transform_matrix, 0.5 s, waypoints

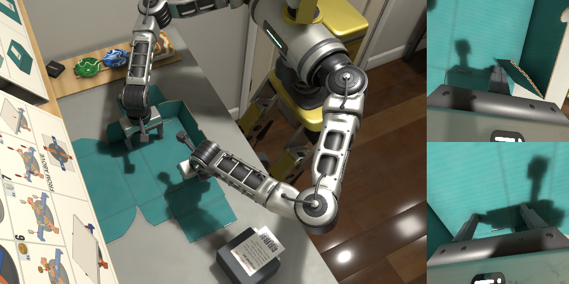R 481 -67 15, 0 0 -100, 100 5 0, 90. L 390 102 29, 2 -38 -93, -100 -4 0, 0. Base. Camera 604 644 1037, -25 -50 -83, -90 43 2
right matrix: -0.047 0.999 0.000 0.481 0.999 0.047 0.000 -0.067 0.000 0.000 -1.000 0.015; gripper: 0.090
left matrix: 0.038 -0.999 0.020 0.390 -0.926 -0.043 -0.376 0.102 0.376 -0.004 -0.926 0.029; gripper: 0.000
base: 0.000 0.000 0.000

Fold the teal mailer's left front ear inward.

right matrix: -0.044 0.999 -0.001 0.480 0.999 0.044 0.001 -0.067 0.001 -0.001 -1.000 0.000
left matrix: 0.034 -0.999 0.017 0.376 -0.926 -0.037 -0.375 0.084 0.376 -0.003 -0.927 0.027
